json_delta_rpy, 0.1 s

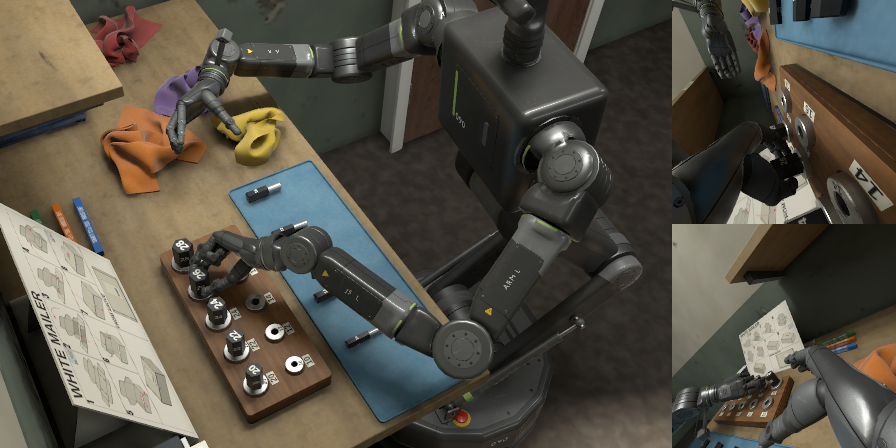R 521 -257 146, -5 97 -23, 99 9 14, 96, tips 15 -12 123, 21 106 124, 4 106 125, -13 107 122, -28 104 102. L 618 17 65, 84 8 -54, -10 100 0, 31, tips 14 -23 124, 23 -69 126, 6 -71 126, -11 -43 56, -22 -42 51. Base. Camera 753 881 1227, -27 -59 -76, -92 38 3

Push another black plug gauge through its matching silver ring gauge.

{"left": {"position": {"x": -3.2, "y": -0.2, "z": 4.4}, "grip": 0.44, "thumb": {"thumb_x": 0.2, "thumb_y": 2.9, "thumb_z": 0.0}, "index": {"index_x": -0.2, "index_y": -4.0, "index_z": 0.0}, "middle": {"middle_x": 0.0, "middle_y": -3.5, "middle_z": -0.5}, "ring": {"ring_x": -0.2, "ring_y": 1.0, "ring_z": 2.9}, "little": {"little_x": -0.4, "little_y": 1.5, "little_z": 2.5}}}
